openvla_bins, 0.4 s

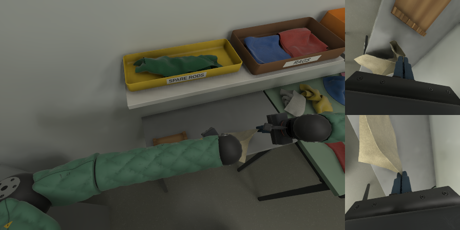R 374 60 689, -21 10 97, -17 -98 6, 2. L 156 106 666, 3 5 100, -55 -84 5, 2. Base. Camera 748, -3 -52 -85

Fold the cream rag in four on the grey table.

127 109 93 116 126 128 1 128 111 92 117 136 121 1 128 128 128
